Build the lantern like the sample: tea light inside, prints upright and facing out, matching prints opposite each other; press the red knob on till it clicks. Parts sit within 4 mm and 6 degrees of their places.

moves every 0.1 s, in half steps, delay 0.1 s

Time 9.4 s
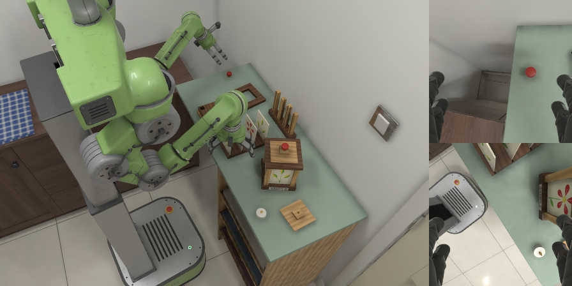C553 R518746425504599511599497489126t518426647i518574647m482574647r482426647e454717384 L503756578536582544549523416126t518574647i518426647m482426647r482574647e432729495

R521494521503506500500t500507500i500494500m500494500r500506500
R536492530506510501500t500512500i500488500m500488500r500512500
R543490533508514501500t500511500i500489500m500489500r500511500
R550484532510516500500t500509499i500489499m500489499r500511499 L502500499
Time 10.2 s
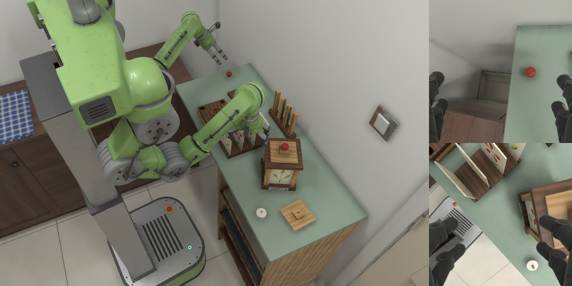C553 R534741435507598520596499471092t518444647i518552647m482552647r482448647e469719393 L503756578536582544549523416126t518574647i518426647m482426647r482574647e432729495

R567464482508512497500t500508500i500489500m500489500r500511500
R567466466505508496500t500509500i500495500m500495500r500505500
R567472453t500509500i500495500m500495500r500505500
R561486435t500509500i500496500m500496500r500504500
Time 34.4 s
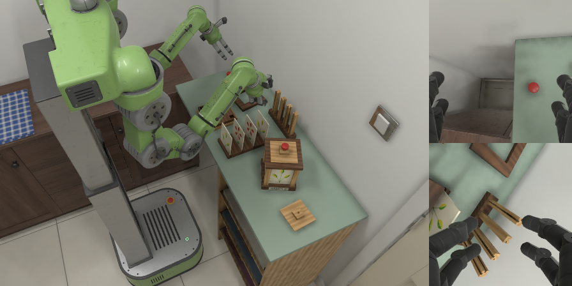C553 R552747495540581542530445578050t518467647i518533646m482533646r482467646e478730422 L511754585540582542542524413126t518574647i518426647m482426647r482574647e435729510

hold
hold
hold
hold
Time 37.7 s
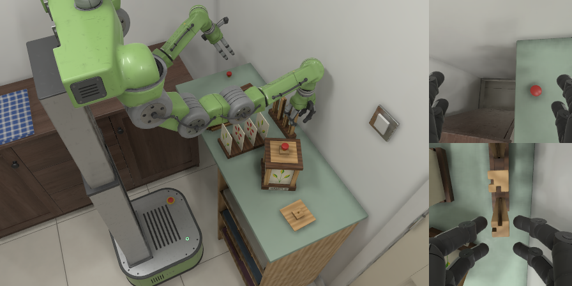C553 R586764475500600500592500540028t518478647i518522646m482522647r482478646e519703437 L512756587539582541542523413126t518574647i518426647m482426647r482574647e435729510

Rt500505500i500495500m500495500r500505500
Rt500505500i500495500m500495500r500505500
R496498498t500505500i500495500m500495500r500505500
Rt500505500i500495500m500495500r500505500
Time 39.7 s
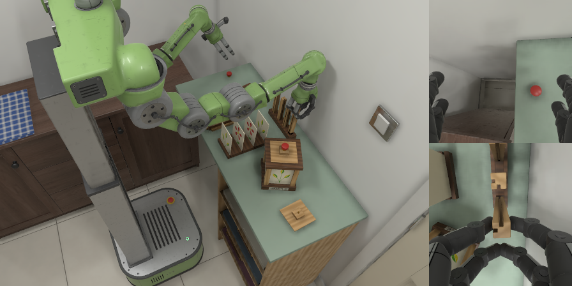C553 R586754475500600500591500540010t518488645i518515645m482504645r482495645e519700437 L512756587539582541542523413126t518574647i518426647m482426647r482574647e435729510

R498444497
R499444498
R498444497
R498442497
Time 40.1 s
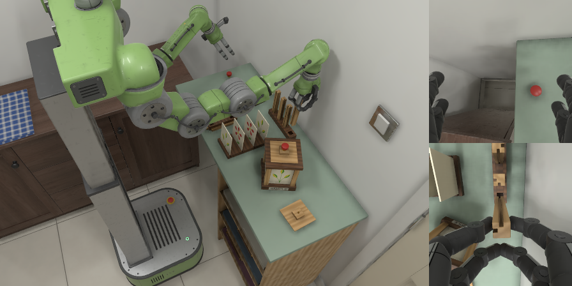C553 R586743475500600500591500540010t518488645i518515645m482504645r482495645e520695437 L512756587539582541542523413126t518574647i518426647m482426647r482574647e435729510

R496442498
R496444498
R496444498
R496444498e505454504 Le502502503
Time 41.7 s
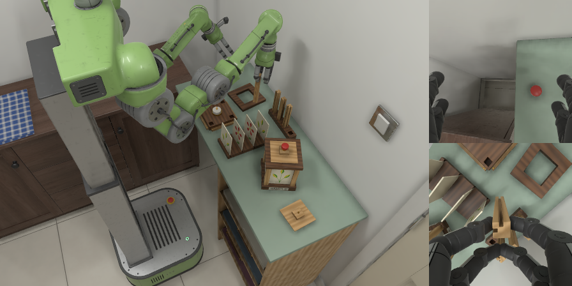C553 R548735503500600500530500595010t518488645i518515645m482504645r482495645e499691447 L512756587539582541542523413126t518574647i518426647m482426647r482574647e435730510

R415538557501442502500
R415540557500442500500
R418540558502442499500
R418538558503444500500
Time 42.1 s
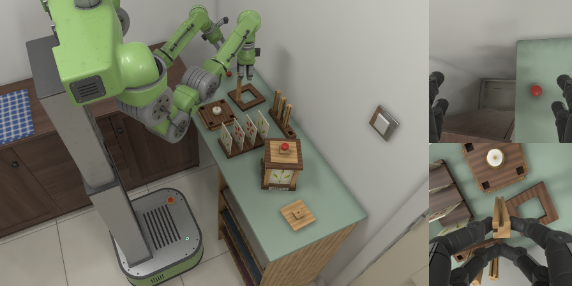C553 R531743516500600499489501599010t518488645i518515645m482504645r482495645e491694451 L512756587539582541542523413126t518574647i518426647m482426647r482574647e435730510

R423540551501454502500
R433542544500468500500
R456540529500482500500
R478532514503494500500
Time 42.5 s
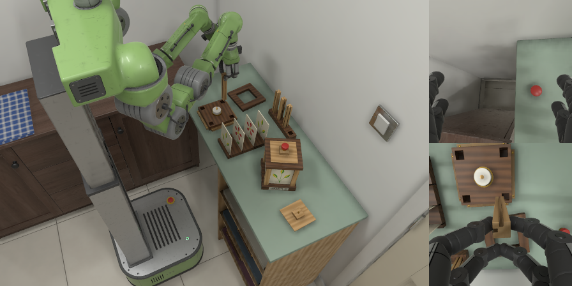C553 R517752527500600499460501592010t518488645i518515645m482504645r482495645e484698457 L512756587539582541542523413126t518574647i518426647m482426647r482574647e435730510

R491518502
R498506497
hold
hold
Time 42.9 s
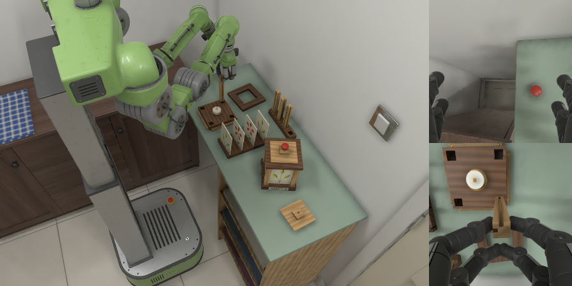C553 R515756528500600500459500591010t518488645i518515645m482504645r482495645e483700457 L512756587539582541542523413126t518574647i518426647m482426647r482574647e435730510

hold
hold
hold
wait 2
R505500496503500500500
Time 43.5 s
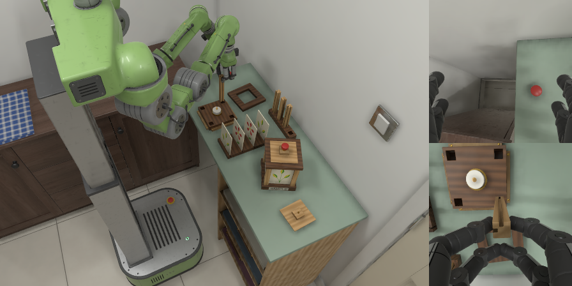C553 R515756528500600500460500591010t518488645i518515645m482504645r482495645e483700457 L512756587539582541542523413126t518574647i518426647m482426647r482574647e435730510

R509502495504502502500
R506504495
R502504496
R498506497
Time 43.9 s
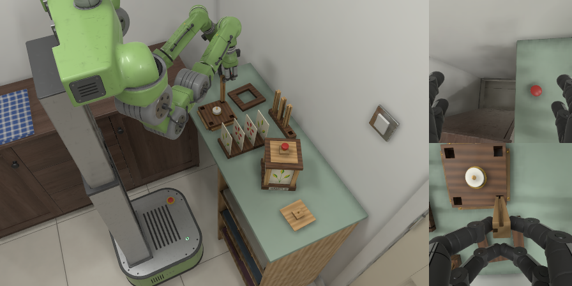C553 R516756528499600502460498592010t518488645i518515645m482504645r482495645e484701457 L512756587539582541542523413126t518574647i518426647m482426647r482574647e435730510

R498508497
R498512497
R500514497
R500514497
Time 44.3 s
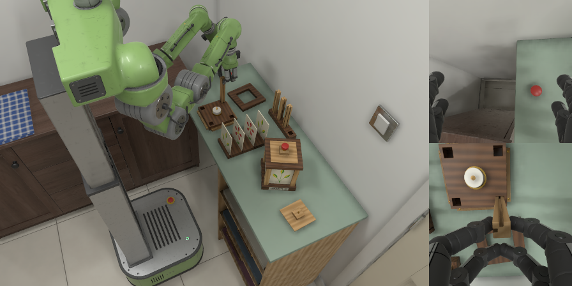C553 R516758528499600502460498592010t518488645i518515645m482504645r482495645e484702457 L512756587539582541542523413126t518574647i518426647m482426647r482574647e435730510

R498514497
R498516497
R498514497
R499508496
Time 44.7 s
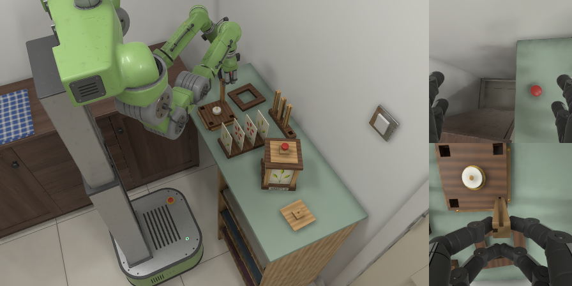C553 R516762528499600502460498592010t518488645i518515645m482504645r482495645e484704457 L512756587539582541542523413126t518574647i518426647m482426647r482574647e435730510

hold
hold
hold
R499500498t500519491i500470484m500472482r500528483
Rt500499500i500499500m500499500r500501500
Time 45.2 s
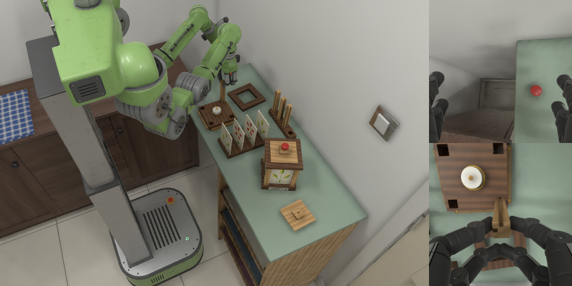C553 R516763528499600502460498592010t518488645i518515645m482504645r482495645e484704456 L512756587539582541542523413126t518574647i518426647m482426647r482574647e435730510

Ri500501500m500501500r500499500
Rt500499500i500501500m500501500
Rt500499500i500501500m500501499r500499499
Rt500498499i500501499m500501499r500499499
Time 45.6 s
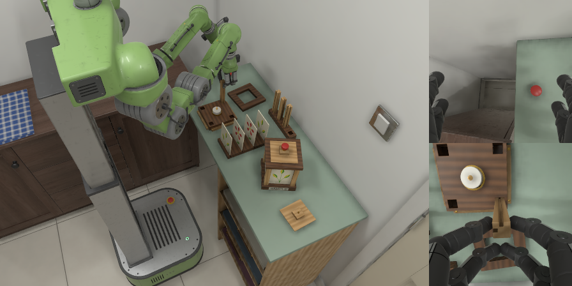C553 R516763528499600502460498592015t518486645i518517646m482506646r482493646e484704457 L512756587539582541542523413126t518574647i518426647m482426647r482574647e435730510

Rt500490500i500508500m500512500r500488500
Rt500485501i500513501m500518501r500483501
Rt500489501i500510501r500484501
Rt500497501i500504501m500510501
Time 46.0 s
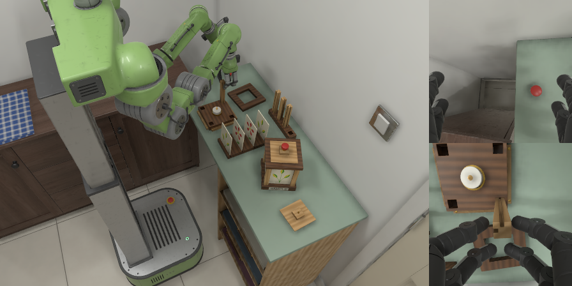C553 R516763528499600502460498592030t518477645i518523646m482515646r482484646e484704457 L512756587539582541542523413126t518574647i518426647m482426647r482574647e435730510

Ri500499500m500505500
Ri500498500
R499490496
R499476496
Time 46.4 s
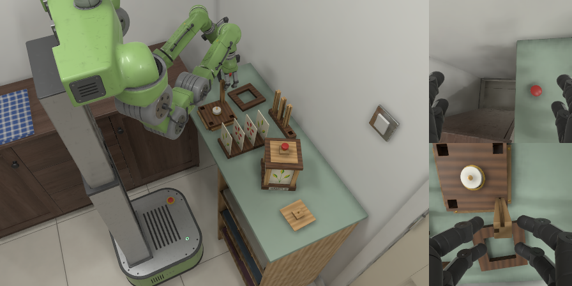C553 R516763528499600502460498592037t518474646i518527647m482525647r482475646e484704457 L512756587539582541542523413126t518574647i518426647m482426647r482574647e435730510

R500460497e502474503 Le501502502
R500450497
R515450486500506500500
R540462470500516500500
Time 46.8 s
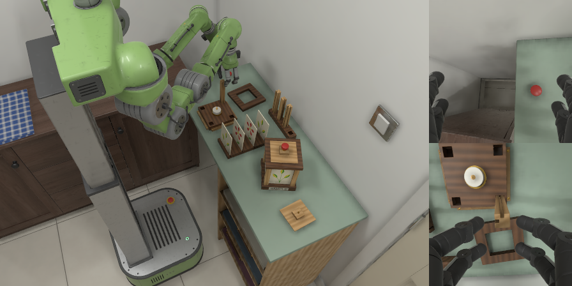C553 R517756528499600502460498592036t518474646i518526647m482526647r482474646e484700457 L512756587539582541542523413126t518574647i518426647m482426647r482574647e435730510

R563476454500534500500
R579490445498552501500
R583498441497564500500
R585500440497568500500
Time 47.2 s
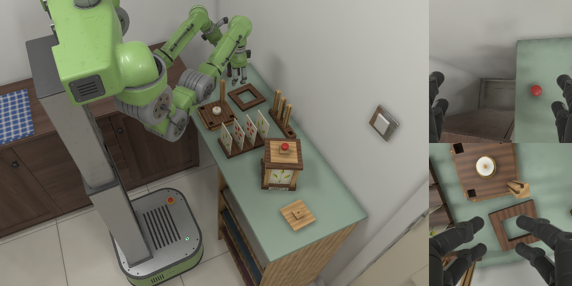C553 R528751520500600502482498598036t518474646i518526647m482526647r482474646e489699453 L512756587539582541542523412126t518574647i518426647m482426647r482574647e435730510

R583500441499568498500
R585498443500568500500
R583498441500568500500
R585498440500568500500
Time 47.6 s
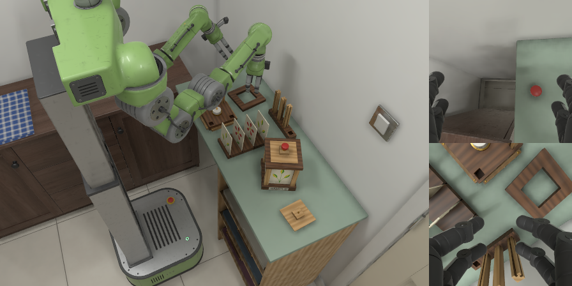C553 R546751509500600501530499595036t518474646i518526647m482526647r482474646e497701449 L512756587539582541542523412126t518574647i518426647m482426647r482574647e435730510

R583500441499568498500
R585500443499568498500
R585502443500564500500
R583502441500560500500
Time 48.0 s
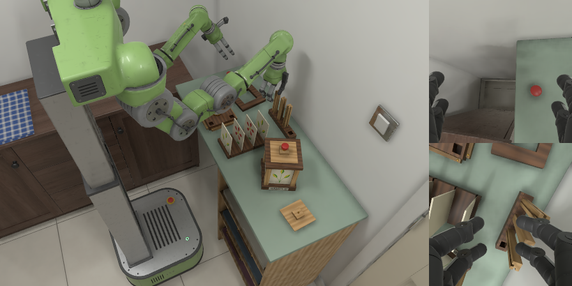C553 R564751497500600501571499570036t518474646i518526647m482526647r482474646e506700445 L512756587539582541542523413126t518574647i518426647m482426647r482574647e435730510

R573508447500548500500
R557516459500530500500
R535528473499514498500
R515536486
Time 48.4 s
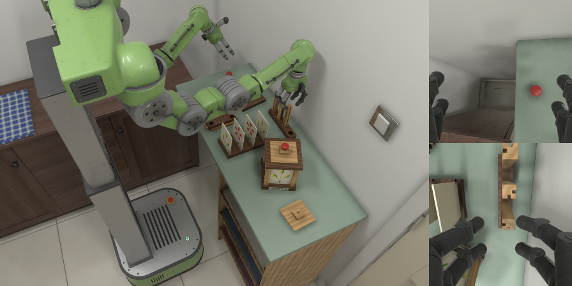C553 R579754487499600500591500542036t518474646i518526647m482526647r482474646e516697442 L512756587539582541542523413126t518574647i518426647m482426647r482574647e435730510

R501540494
R497536500502500499500
R496526498
hold
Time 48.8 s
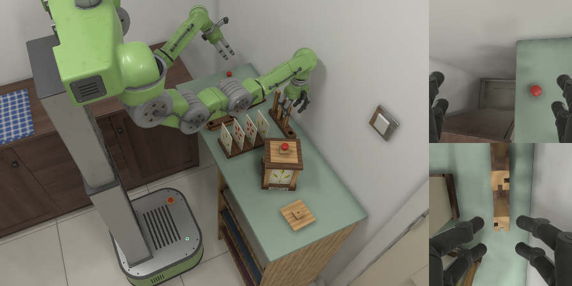C553 R581761486500600500592500540036t518474646i518526647m482526647r482474646e517699442 L512756587539582541542523413126t518574647i518426647m482426647r482574647e435730510

hold
hold
R499498498
hold
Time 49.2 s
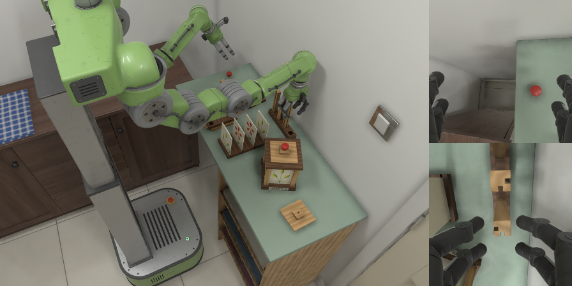C553 R581763485500600500592500540036t518474646i518526647m482526647r482474646e517700442 L512756587539582541542523413126t518574647i518426647m482426647r482574647e435730510

hold
R499500498t500505500i500495500m500495500r500504500
R500500500
Ri500495500m500495500r500504500
Rt500505500i500495500m500495500r500504500
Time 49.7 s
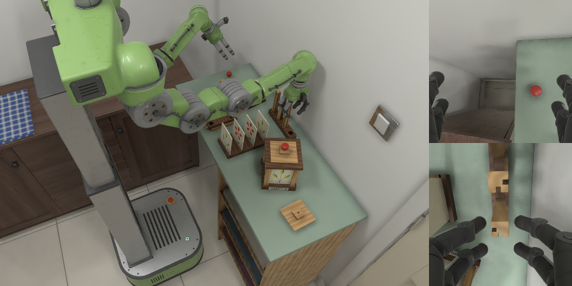C553 R582763486500600500592500540030t518477646i518523647m482523647r482477646e517700442 L512756587539582541542523413126t518574647i518426647m482426647r482574647e435730510

Ri500495500m500495500r500504500
R498498497t500504500i500495500m500495500r500504500
Rt500504500i500495500m500495500r500504500
Rt500504500i500495500m500495500r500504500
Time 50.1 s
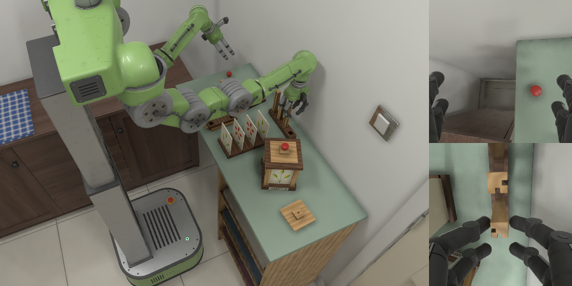C553 R582763486500600500592500540019t518482646i518518647m482518647r482481646e517700442 L512756587539582541542523413126t518574647i518426647m482426647r482574647e435730510

Rt500504500i500495500m500495500r500504500
Rt500499500i500499500m500495500r500504500
Ri500500499m500495500r500504500
Rm500495500r500504500
